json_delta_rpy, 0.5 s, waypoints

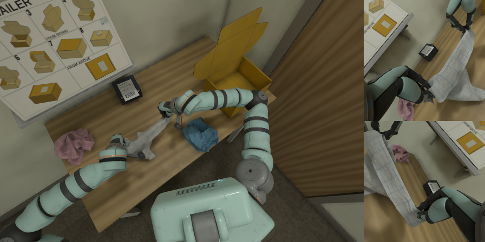R 518 -161 157, 0 0 -100, 93 38 0, 0, tips 11 33 104, 18 43 106, 3 43 105. L 494 57 177, 0 0 -100, -97 25 0, 0, tips 12 -32 104, 18 -45 105, 3 -41 104. Base. Camera 196 24 897, 32 -28 -91, -60 -80 3

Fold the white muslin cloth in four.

{"right": {"position": {"x": -48.1, "y": 8.2, "z": 34.5}, "rotation": {"roll": -0.1, "pitch": 0.3, "yaw": -10.3}, "thumb": {"thumb_x": 3.9, "thumb_y": 21.7, "thumb_z": -9.7}, "index": {"index_x": -2.5, "index_y": -15.2, "index_z": -7.0}, "middle": {"middle_x": 1.0, "middle_y": -7.1, "middle_z": -4.0}}, "left": {"position": {"x": -26.5, "y": 33.2, "z": 21.1}, "rotation": {"roll": -0.1, "pitch": -0.1, "yaw": 1.6}, "thumb": {"thumb_x": 3.6, "thumb_y": -21.6, "thumb_z": -9.2}, "index": {"index_x": -2.2, "index_y": 16.1, "index_z": -6.5}, "middle": {"middle_x": 1.0, "middle_y": 6.7, "middle_z": -2.8}}, "base": {"forward": 0.0, "left": 0.1, "turn_left": 0.0}}
